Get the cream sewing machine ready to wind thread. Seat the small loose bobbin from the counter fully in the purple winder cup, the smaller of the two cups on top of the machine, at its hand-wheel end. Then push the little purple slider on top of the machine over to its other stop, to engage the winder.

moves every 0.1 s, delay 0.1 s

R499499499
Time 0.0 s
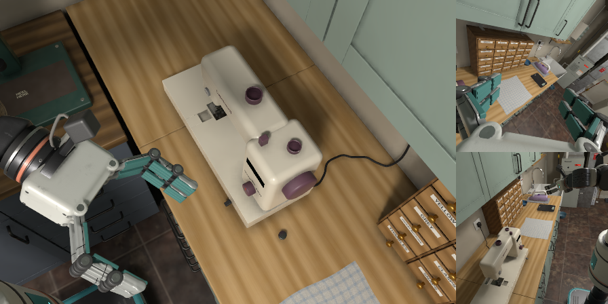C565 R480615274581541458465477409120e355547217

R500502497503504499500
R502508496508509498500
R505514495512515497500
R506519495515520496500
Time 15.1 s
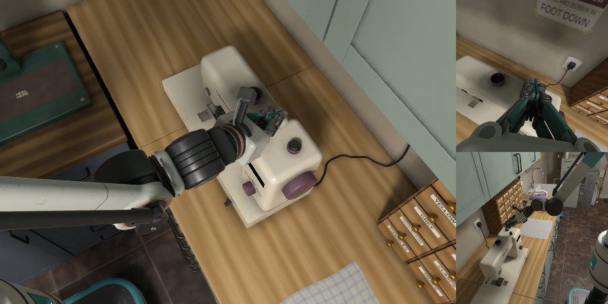C565 R519671348558556560572500431000e419553269

R483512507
R491515503
R497514500
R499511499
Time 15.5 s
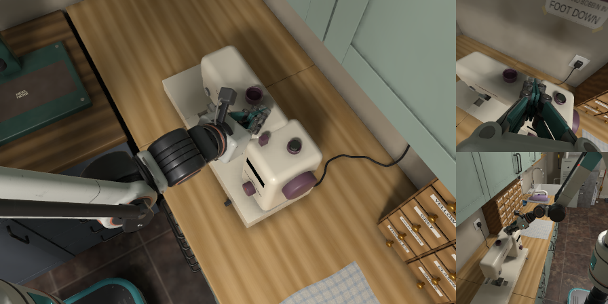C565 R514677351558554561573500431000e422556273

R499506499
hold
hold
R499498498
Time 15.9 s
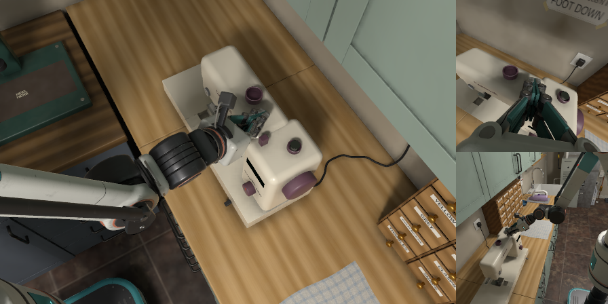C565 R514679351558555561573500431000e423557274

hold
hold
R501498496
R503498492
R505498490
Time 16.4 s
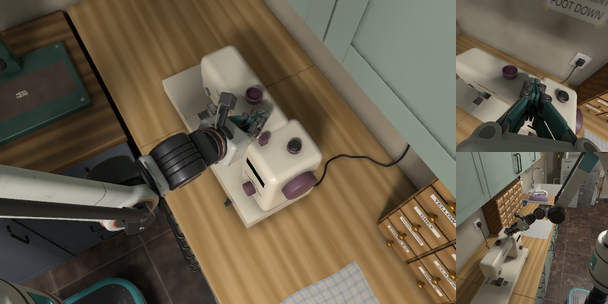C565 R515679349557555561573500431000e423557274

R505499490
R504499492
R503499493
R502499494
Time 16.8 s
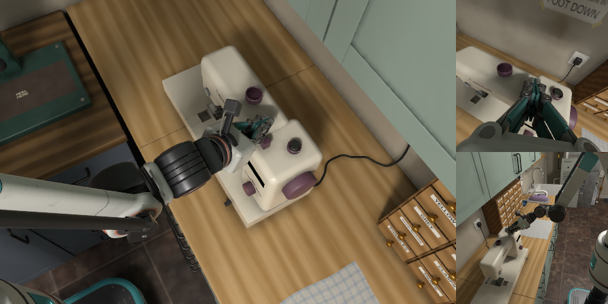C565 R517679346557555561573500432000e424557272

R501499495
hold
hold
R499492498
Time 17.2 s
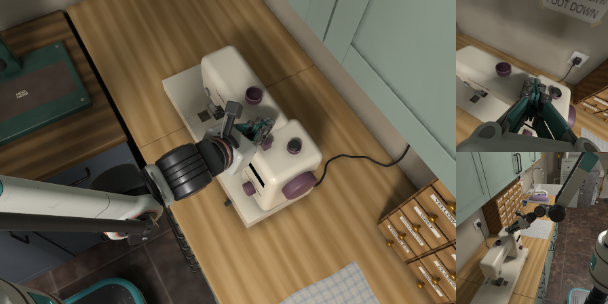C565 R517679346557555561573500432000e424557272

R496484499500500500540
R489476493500500500540
R484472485500500500540
R478474474500500500540
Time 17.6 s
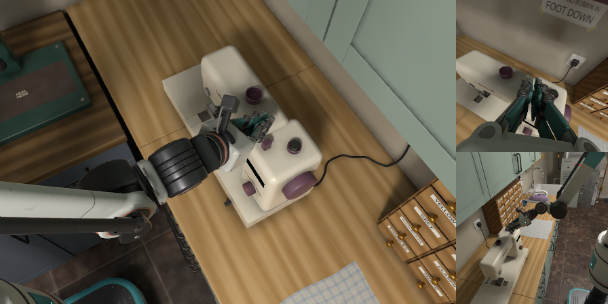C565 R513670343557555561573500431027e415551266

R473479467501500500540
R473486466501500499540
R476493469500500499540
R482497477500500500540
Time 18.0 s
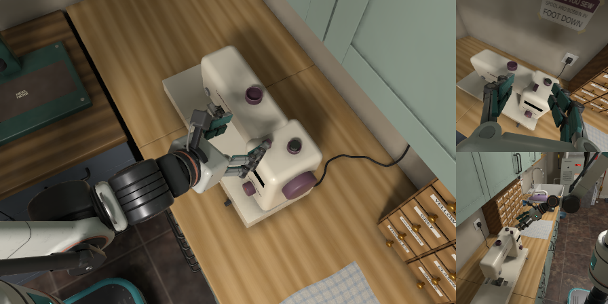C565 R501664329557555561573500432097e402545256

R488498484
R494499491
hold
hold
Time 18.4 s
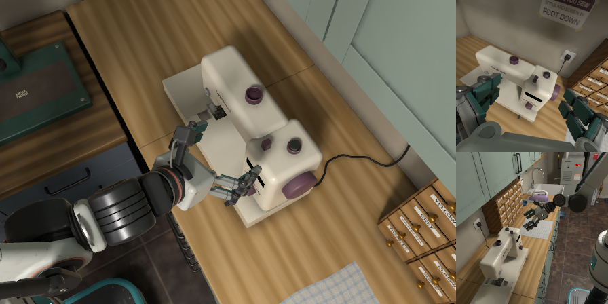C565 R498664325557555561573500432120e399544254

hold
hold
hold
hold
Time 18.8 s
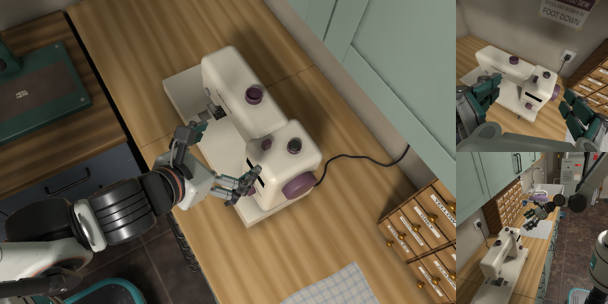C565 R498664325557555561573500432120e399544254

hold
hold
hold
hold
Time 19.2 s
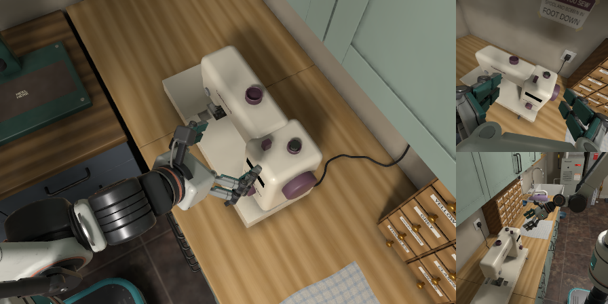C565 R498664325557555561573500431120e399544254

done
